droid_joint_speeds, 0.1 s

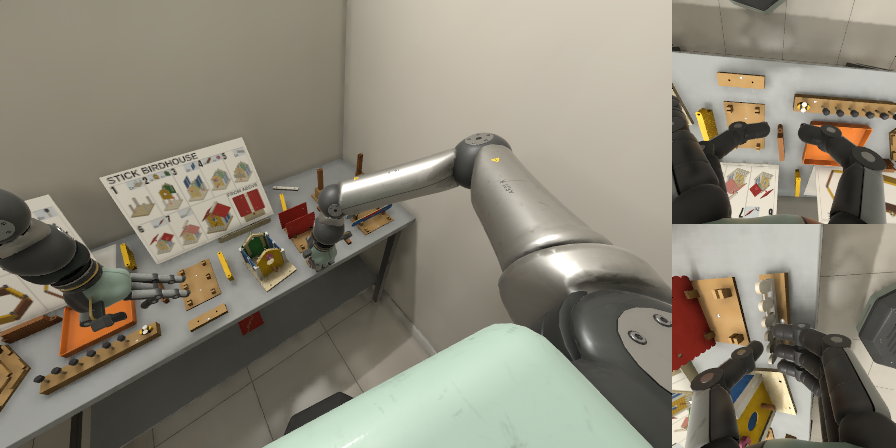R joints 86 36 -110 106 -57 -26 -36, 551 -146 38, 33 6 -94, -93 -17 -33, 12, tips 0 -33 145, 23 -2 139, 0 -3 139, -23 -2 139. L joints 114 51 -122 111 -73 9 68, 493 291 164, 0 0 -100, -18 98 0, 28, tips 0 24 129, 23 -103 129, 0 -22 130, -23 -101 131. Torso joints 736. Base. Camera 129 -30 682, 62 -27 -74, -39 -92 0

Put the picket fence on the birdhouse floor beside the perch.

[-0.07, -0.03, -0.02, -0.07, 0.06, -0.03, -0.05, 0.90, 0.000, 0.000, 0.000, 0.000, 0.000, 0.000, 0.000, 0.000, 0.000, 0.000, 0.000, 0.000, 0.00, 0.00, 0.00, 0.00, 0.00, 0.00, 0.00, 0.78, 0.000, 0.000, 0.000, 0.000, 0.000, 0.000, 0.000, 0.000, 0.000, 0.000, 0.000, 0.000, 0.000, 0.000, 0.000, 0.00]
